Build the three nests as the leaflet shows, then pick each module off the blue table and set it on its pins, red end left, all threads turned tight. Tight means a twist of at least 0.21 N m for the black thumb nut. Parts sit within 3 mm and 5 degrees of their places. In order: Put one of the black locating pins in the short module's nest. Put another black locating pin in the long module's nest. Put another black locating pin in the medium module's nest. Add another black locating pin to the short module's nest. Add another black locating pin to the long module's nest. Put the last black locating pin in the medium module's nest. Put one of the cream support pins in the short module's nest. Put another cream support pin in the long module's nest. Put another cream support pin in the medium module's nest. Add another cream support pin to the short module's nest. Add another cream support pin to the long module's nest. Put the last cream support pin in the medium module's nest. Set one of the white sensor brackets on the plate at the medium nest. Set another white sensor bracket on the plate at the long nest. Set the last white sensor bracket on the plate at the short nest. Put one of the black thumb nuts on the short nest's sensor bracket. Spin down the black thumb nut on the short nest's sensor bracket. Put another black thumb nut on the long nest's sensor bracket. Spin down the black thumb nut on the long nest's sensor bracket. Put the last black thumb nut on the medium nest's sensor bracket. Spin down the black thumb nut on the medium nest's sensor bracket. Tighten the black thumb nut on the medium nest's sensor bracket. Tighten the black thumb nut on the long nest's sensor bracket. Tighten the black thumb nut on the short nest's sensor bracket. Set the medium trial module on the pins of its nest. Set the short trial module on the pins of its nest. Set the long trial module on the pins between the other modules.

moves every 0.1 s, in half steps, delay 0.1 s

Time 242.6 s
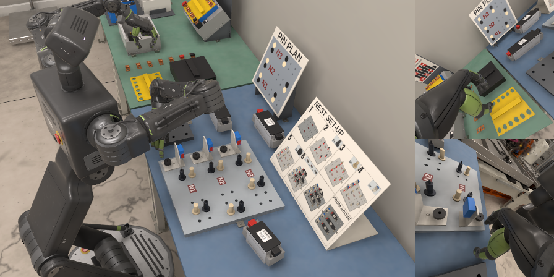C543 R459780540504600500484500401043t515507624i515586625m506543574r490541565l479539560e502701515 L435736647500600500403500474034t515477624i524428625m506429625r490460566l479461559e340706628

R534514513
R542510500
R544504480
R529500460
R507500447
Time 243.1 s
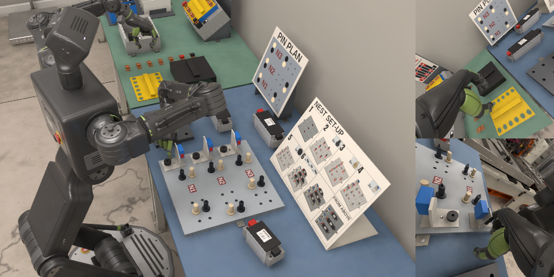C543 R468783540505600499483500402043t515507624i515586625m506543574r490541565l479539560e505702511 L435736648500600500403500474034t515477624i524428625m506429625r490460566l479461559e340706628

R482498458
R463498483
R457498508i498504500
R462498530
R486498544i497494501
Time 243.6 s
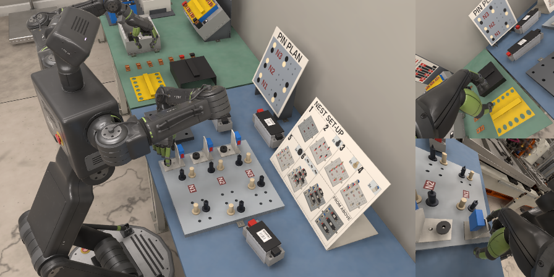C543 R464783533505600499483500401046t515507624i517593625m506543574r490541565l479539560e506701509 L435736647500600500403500474034t515477624i524428625m506429625r490460566l479461559e340706628

R514498544i499489501
R538500525i502485502
R550500495i504485502
R539502464i503491501
R509500448i501501500
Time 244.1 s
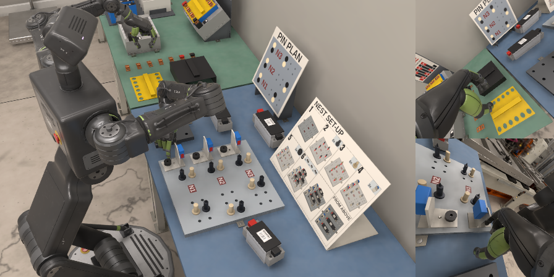C543 R468783540505600499482500402041t515507624i514583626m506543574r490541565l479539560e505702511 L434736648501600499403500474034t515477624i524428625m506429625r490460566l479461559e340706628

R480498460i500505499
R461498483
R457498510i499505499
R462498530i498501500
R488496544i497494501
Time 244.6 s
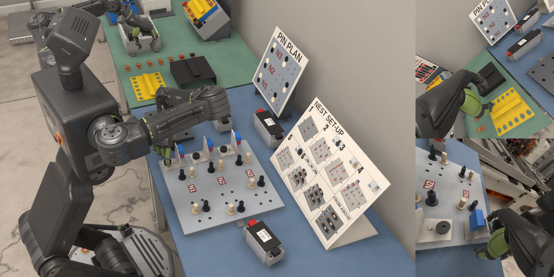C543 R464783533505600499483500401046t515507624i517593625m506543574r490541565l479539560e506702509 L435736647500600500403500474034t515477624i524428625m506429625r490460566l479461559e340706628

R515498546i499489501
R538500525i501485502
R550500495i504485501
R539502464i503491501
R509500448i501500500
